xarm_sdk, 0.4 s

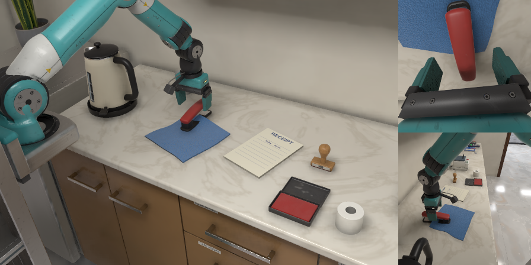R 724 -233 79, 0 0 -100, -4 100 0, 87. Camera -238 -957 786, 66 49 -57, 55 -83 -7
arm.set_servo_cartesian([724.4, -232.9, 78.7, -180.0, 0.1, -177.8])
arm.set_gripper_position(787)

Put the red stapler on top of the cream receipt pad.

arm.set_servo_cartesian([722.6, -232.7, 41.8, -180.0, 0.0, -179.7])
